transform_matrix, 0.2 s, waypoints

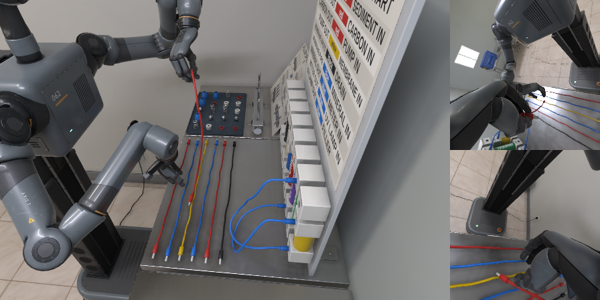R 419 -73 106, 41 2 -91, -73 61 -32, 29, tips 17 24 124, 26 69 124, 6 70 125, -15 70 121. L 460 128 382, 36 -7 -93, 52 84 14, 4, tips 16 -38 123, 25 -58 125, 6 -59 125, -13 -50 120. Base. Camera 664 -667 791, -10 74 -67, 99 11 -3
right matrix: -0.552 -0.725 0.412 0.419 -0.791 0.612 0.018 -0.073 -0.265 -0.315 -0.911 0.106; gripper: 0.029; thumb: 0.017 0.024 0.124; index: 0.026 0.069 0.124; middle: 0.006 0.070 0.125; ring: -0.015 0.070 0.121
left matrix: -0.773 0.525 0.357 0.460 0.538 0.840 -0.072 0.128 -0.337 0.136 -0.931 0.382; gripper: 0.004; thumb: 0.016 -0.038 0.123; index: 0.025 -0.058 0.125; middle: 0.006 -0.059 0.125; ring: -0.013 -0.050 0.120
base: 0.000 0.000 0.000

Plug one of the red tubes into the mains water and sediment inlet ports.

right matrix: -0.690 -0.695 0.204 0.454 -0.707 0.707 0.014 -0.076 -0.154 -0.134 -0.979 0.048; thumb: 0.017 0.024 0.123; index: 0.026 0.068 0.124; ring: -0.014 0.070 0.121
left matrix: -0.774 0.526 0.352 0.461 0.541 0.839 -0.062 0.128 -0.328 0.143 -0.934 0.382; gripper: 0.000; thumb: 0.020 -0.056 0.116; index: 0.023 -0.047 0.120; middle: 0.006 -0.052 0.122; ring: -0.013 -0.051 0.120
base: 0.000 0.000 -0.001
